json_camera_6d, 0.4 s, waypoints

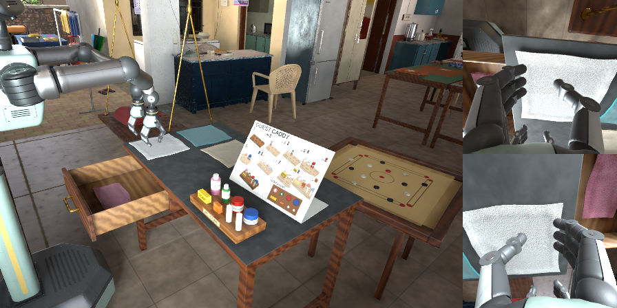R -408 -69 1628, -5 90 43, -79 22 -57, 45, tips 0 -32 145, 23 30 147, 0 31 147, -23 31 147. L -513 -134 1748, -6 90 43, 79 -22 57, 46, tips 0 33 145, 23 -30 147, 0 -31 146, -23 -31 147. Base. Camera 1565, 4 -89 -45
{"right": {"position": [-0.408, -0.069, 1.628], "rotation": [0.605, 0.370, -0.705, -0.795, 0.221, -0.565], "gripper": 0.045, "thumb": [0.000, -0.032, 0.145], "index": [0.023, 0.030, 0.147], "middle": [0.000, 0.031, 0.147], "ring": [-0.023, 0.031, 0.147]}, "left": {"position": [-0.513, -0.134, 1.748], "rotation": [-0.606, -0.377, 0.700, 0.793, -0.224, 0.566], "gripper": 0.046, "thumb": [0.000, 0.033, 0.145], "index": [0.023, -0.030, 0.147], "middle": [0.000, -0.031, 0.146], "ring": [-0.023, -0.031, 0.147]}, "base": [0.000, 0.000, 0.000]}

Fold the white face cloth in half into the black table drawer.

{"right": {"position": [-0.367, -0.057, 1.664], "rotation": [0.605, 0.370, -0.705, -0.795, 0.220, -0.566], "gripper": 0.045, "thumb": [0.000, -0.032, 0.145], "index": [0.023, 0.030, 0.147], "middle": [0.000, 0.030, 0.147], "ring": [-0.023, 0.031, 0.147]}, "left": {"position": [-0.472, -0.122, 1.784], "rotation": [-0.608, -0.377, 0.699, 0.792, -0.227, 0.567], "gripper": 0.046, "thumb": [0.000, 0.033, 0.145], "index": [0.023, -0.030, 0.147], "middle": [0.000, -0.031, 0.147], "ring": [-0.023, -0.030, 0.147]}, "base": [0.000, 0.000, 0.000]}
